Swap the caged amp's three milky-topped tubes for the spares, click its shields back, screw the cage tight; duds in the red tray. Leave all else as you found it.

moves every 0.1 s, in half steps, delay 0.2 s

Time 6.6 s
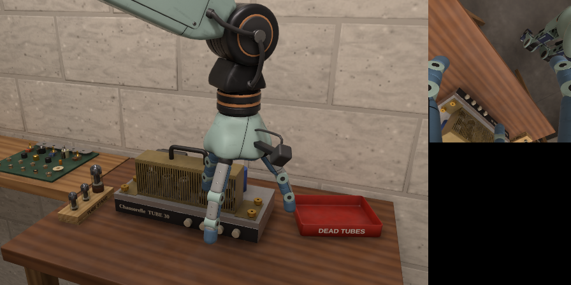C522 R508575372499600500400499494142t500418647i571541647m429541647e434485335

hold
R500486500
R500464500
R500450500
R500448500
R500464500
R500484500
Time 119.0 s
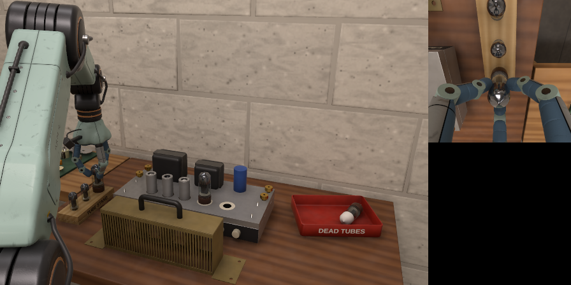C522 R420613477500600500436500577024t500480646i517509646m482511646e436516398

Rm525485484
R501480499
R501446499
R518418492
R549408482
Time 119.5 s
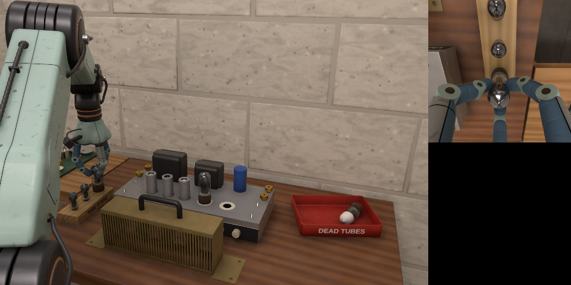C522 R420611477500600500436500577023t500481646i517509646m483511646e436515398

R579412471t500524487i470484479m528482480
R599428465t500526485i467482475m531481477
R608444460t500529482i464480471m534479473
R614456457
R616462456500500497500
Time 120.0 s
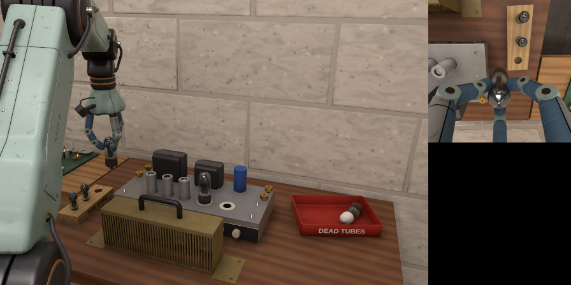C522 R435589471499600500436499577023t500481646i516509646m483511646e443504387

R618466458
R619470456
R621476455
R621482455
R621488455
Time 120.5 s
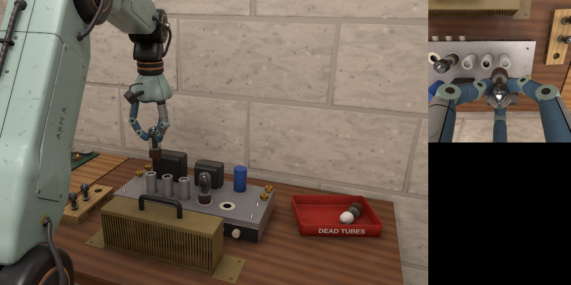C522 R470578458499600500436499577022t500481645i516509646m483511646e456496373

R619502456
R617520459t500526485i467482475m531480477
R597544466t500528483i464480471m534479473
R565566478
R532560488
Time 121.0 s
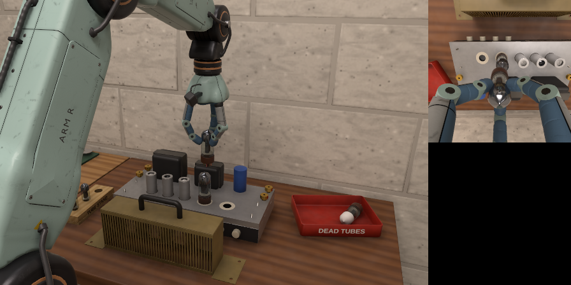C522 R499578447499600500436499577022t500481646i516509646m483511646e463495370

R511530497
R500506500
Rt500523487i469483478m528482480
Rt500520490i473486483m524484484
R500500500i473486482
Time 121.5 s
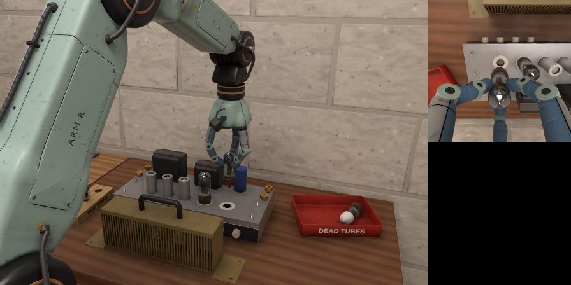C522 R508589444500600500436500577022t500481646i516509646m483511646e468498372

Rt500520489
R499516499
R497548497
R497562497
R499554499
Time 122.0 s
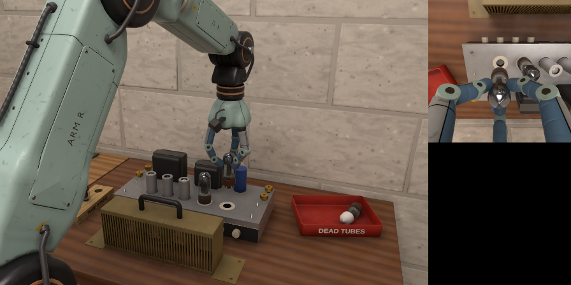C522 R508591444500600500436500577023t500481646i516509646m483510646e468498372

R500538500t500524487i470484479m528482480
R500526500t500521489i473486482m525484483
R500516500
hold
hold
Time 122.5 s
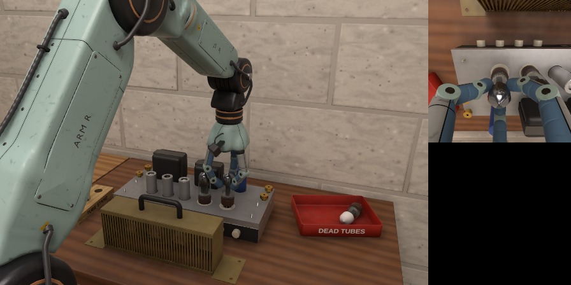C522 R508603443500600500436500577023t500481646i516510646m483510646e470501376

hold
R501504499t500525486i469483477m529482479
R501510499t500526485i468482476m530481477
R500514500m531481477
R500520500t500529482i464480471m534479472
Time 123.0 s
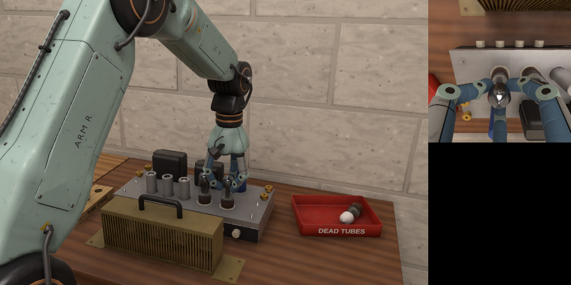C522 R508604443500600500436500577023t500481646i516509646m483511646e470501376

R500524500t500532479i461478466m537477468
R501526499t500534476i459476460m540476462
R503526500
R501524501i459476461
R501512501t500533477
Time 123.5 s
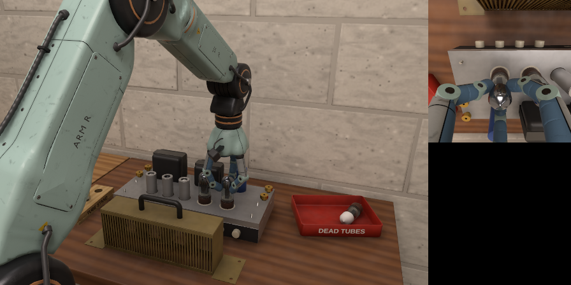C522 R508605443500600501436499577022t500482644i516510645m483511645e470501376

R501500501
R500498500
R501498499
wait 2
Rt500518490i476485484m524485485
Rt500501500i499500500m501500500
Rt500498500i501501500m499501500
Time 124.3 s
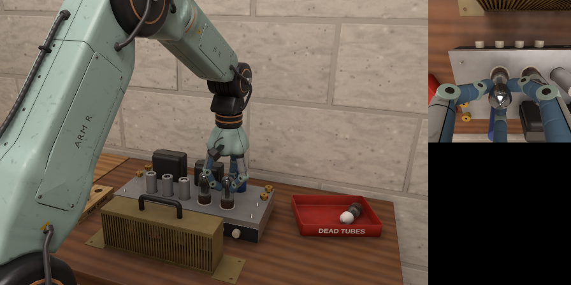C522 R508605443500600500436500577022t500482645i516510645m483511645e470501376

Rt500496500i503502500m497502500
Rt500496500i503501500m497501500
Rt500497500
Rt500499500i501500500m499500500
Rt500498500i503501500m498500500
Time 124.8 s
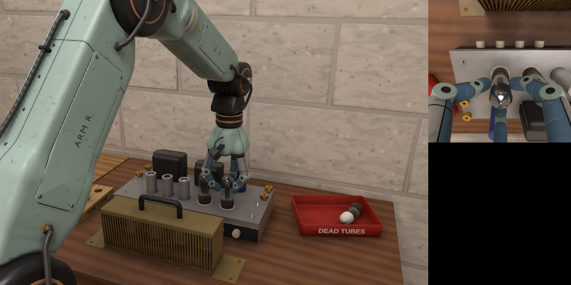C522 R508605443500600500436500577032t500477645i520512646m479514646e470501376

R499482501t500497501
R500450500t500497501i503501500m498500500
R488426505t500497501
R465418512m499500501
R436434524
R410464535
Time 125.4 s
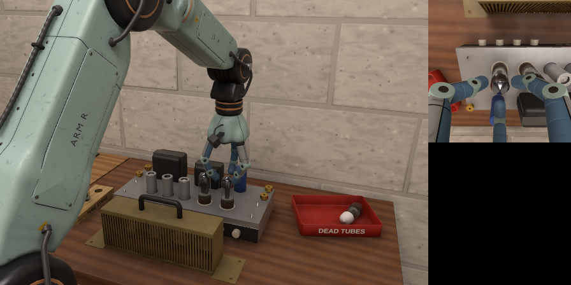C522 R507595444500600500436500577037t500473646i523514646m477513646e468498373

R403502537
R413534532
R439564523
R472584513
R495584503
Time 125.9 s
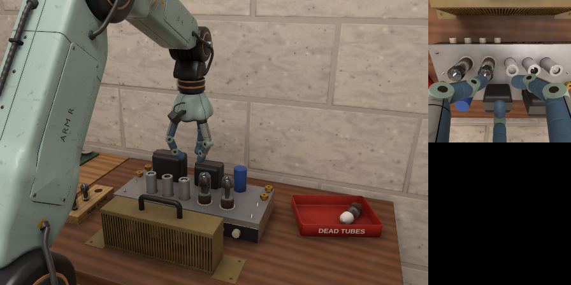C522 R483591452501600500436500577039t500472646i524514646m476514647e459497375

R500566500
R501540499
hold
R500502500
hold
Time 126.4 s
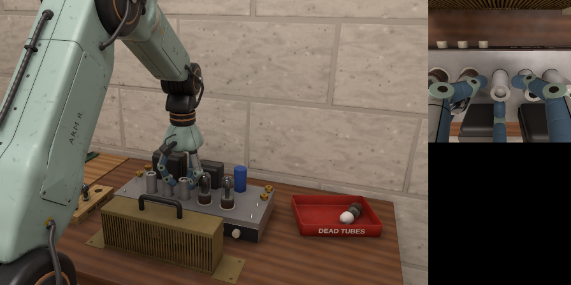C522 R482608453500600500436500577039t500472646i524514646m476514647e461501380

R500500500
Rt500504500i496498500m505497499
hold
Rt500504500m505497500
Rt500504500i496498500m504498500
Rt500504500i496498500m504498500
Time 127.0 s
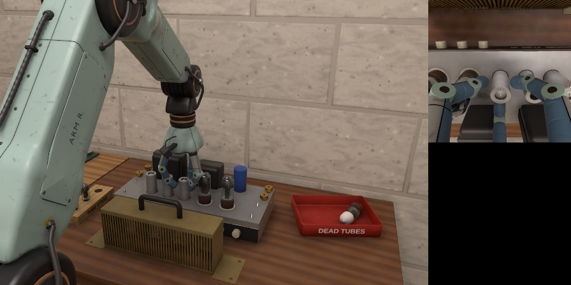C522 R482608453500600500436500577033t500475646i521512646m479512646e461501380

Rt500504500i496498500m504498500
Rt500504500i501500500m499500500
Rt500504500m499500500
Rt500514493i480489489m520489488
Rt500527483i463479472m536479472
Rt500536471i455474455m544475454
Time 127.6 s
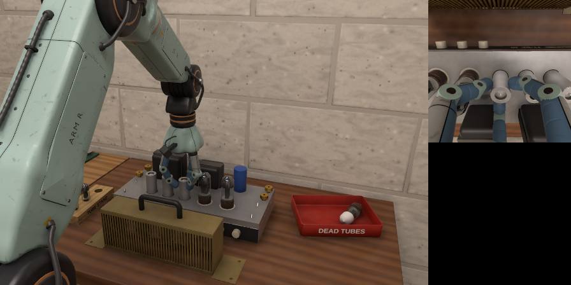C522 R482608453500600500436500577025t500481647i520511647m482510647e461501380

Rt500535473m543476456
Rm542477457
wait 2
R497494500
R497488500
R497476500
R497458500
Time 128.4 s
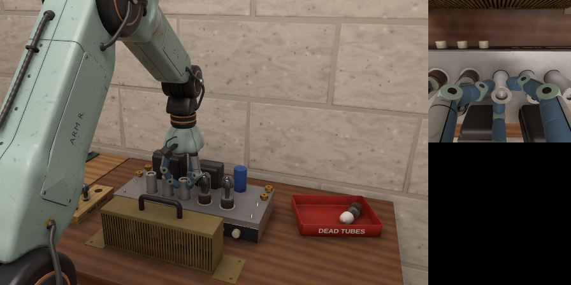C522 R482608453500600500436500577019t500484645i518509646m485507645e461501380

R499448499
R499432501t500532476m543478457
R496412502
R471424509
R429462525m544480456
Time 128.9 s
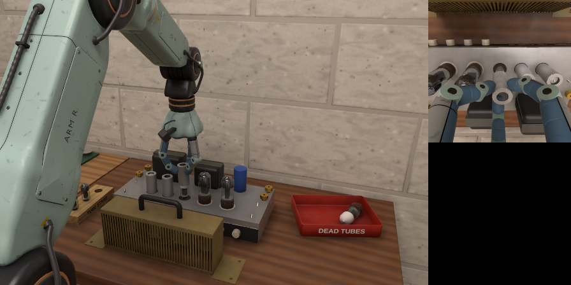C522 R481594453500600500436500577018t500485644i517511646m484507645e459497375

R402496538
R393514542
R399530536
R408550534
R431566527
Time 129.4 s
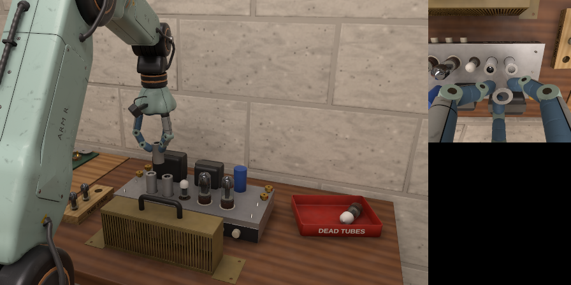C522 R463587460501600500436501577018t500485644i517510646m485507645e453498378

R460574515
R482558505
R496526502
Rt500531477i456474455m545480457
hold
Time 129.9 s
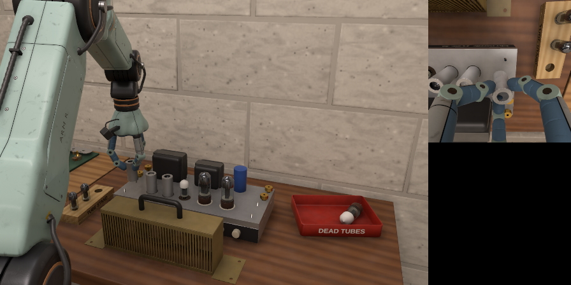C522 R447603466501600500436501577018t500485644i517510646m485507645e448504386

hold
R501510499t500527482i459477463m541482464
R501518499t500522486i464480471m537486472
R501520499t500517491i468483478m532489479
R504516498t500515492i471485481m529491482
